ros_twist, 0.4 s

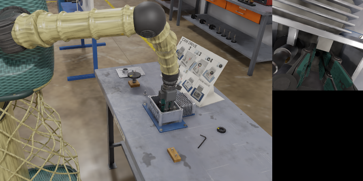R 733 -194 910, 0 0 -100, 8 -100 0, 18. Base. Camera 260 -1306 1757, 22 83 -52, 97 -25 3

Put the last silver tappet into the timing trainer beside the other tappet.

twist: {linear: {x: 0.001, y: -0.001, z: -0.001}, angular: {x: 0.00, y: 0.00, z: 0.00}}
gripper: {position: 0.033}
cmd_vel: {linear: {x: 0.000, y: 0.000}, angular: {z: 0.000}}
